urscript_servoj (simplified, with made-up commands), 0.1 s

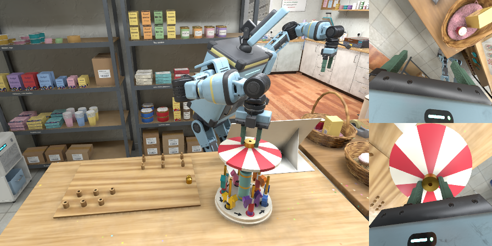R joints -44 105 80 85 -85 103 -97, 462 -542 293, -1 -1 -100, 95 30 -1, 39. L joints 8 124 25 102 123 -89 24, 422 418 380, 0 0 -100, 0 -100 0, 110. Torso joints 437. Base. Camera 808 -1224 727, -63 64 -44, 72 69 -2
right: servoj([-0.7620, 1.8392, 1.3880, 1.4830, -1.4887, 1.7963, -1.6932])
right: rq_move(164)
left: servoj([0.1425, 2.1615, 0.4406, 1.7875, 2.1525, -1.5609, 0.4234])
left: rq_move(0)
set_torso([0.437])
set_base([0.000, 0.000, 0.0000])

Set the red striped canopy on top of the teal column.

right: servoj([-0.7630, 1.8387, 1.3862, 1.4873, -1.4883, 1.7932, -1.6899])
right: rq_move(186)
